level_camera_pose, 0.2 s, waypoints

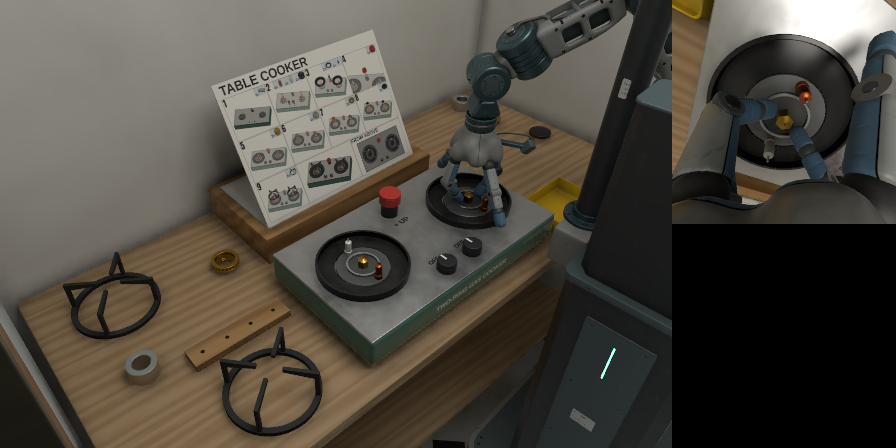R 265 730 976, 0 100 0, -93 0 -38, 28, tips 0 -24 157, 112 0 148, 0 23 157, -112 0 148. Base. Camera 832, -1 64 77, 100 2 0
R566683494500600500407500462028t500500500i500500500m500500500r500500500 B500500500

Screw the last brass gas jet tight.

R566683494500600500437500423029t500499500i510500491r490500493
